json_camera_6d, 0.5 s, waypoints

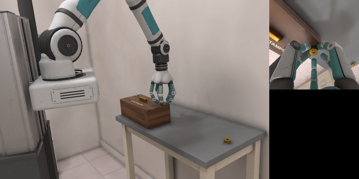R 140 51 1171, 8 97 24, 35 20 -91, 42, tips 0 -29 146, 28 -9 147, 17 23 146, -17 23 146, -28 -9 147. Base. Camera 463, -8 -97 -24
{"arm": {"position": [0.140, 0.051, 1.171], "rotation": [0.932, -0.159, 0.326, 0.354, 0.196, -0.915], "gripper": 0.042, "thumb": [0.000, -0.029, 0.146], "index": [0.028, -0.009, 0.147], "middle": [0.017, 0.023, 0.146], "ring": [-0.017, 0.023, 0.146], "little": [-0.028, -0.009, 0.147]}, "base": [0.000, 0.000, 0.000]}

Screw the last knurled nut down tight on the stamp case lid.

{"arm": {"position": [0.206, 0.059, 1.100], "rotation": [0.682, -0.225, 0.696, 0.727, 0.105, -0.678], "gripper": 0.042, "thumb": [0.000, -0.028, 0.146], "index": [0.028, -0.009, 0.147], "middle": [0.017, 0.024, 0.146], "ring": [-0.018, 0.024, 0.145], "little": [-0.028, -0.009, 0.146]}, "base": [0.000, 0.000, 0.000]}
